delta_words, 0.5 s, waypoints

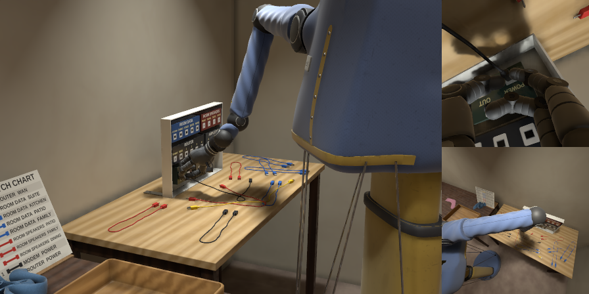R -167 667 2263, -67 68 30, -67 -38 -63, 0, tips 0 -29 165, 15 -2 169, -15 -25 119. Base. Camera 1573, 0 23 97, 100 0 0

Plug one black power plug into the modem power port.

R away 2 tipaway 0t500499500i500518510m500500500 B500500500
